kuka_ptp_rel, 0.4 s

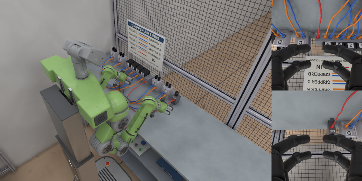R joints 0 -39 65 112 146 108 55, 500 -194 185, 75 1 -66, -1 100 0, 22, tips 19 -19 131, 18 19 130, -18 19 131, -18 -19 130. L joints 2 -36 60 116 37 -112 -54, 497 205 185, 75 1 -66, -1 100 -1, 22, tips 18 19 131, 18 -19 130, -18 -19 131, -18 19 131. Torso joints 709. Base. Camera -289 -761 1217, 49 55 -68, 75 -66 1

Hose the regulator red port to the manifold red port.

END
